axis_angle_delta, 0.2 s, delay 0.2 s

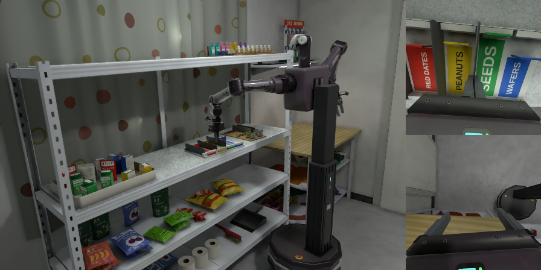R 72 -590 127, -29 -10 -95, -20 98 -4, 110. L 437 440 56, 1 0 -100, -1 -100 0, 3. Base. Camera -1055 1798 633, 74 -62 -26, -65 -76 -5

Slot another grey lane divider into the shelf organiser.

right position: 0.0 0.0 0.0; rotation: 0.99 0.16 -0.05 0.1
left position: -0.1 -0.1 -1.5; rotation: -0.65 0.52 -0.54 0.2; gripper: 0.0
base: 0.0 0.0 0.0
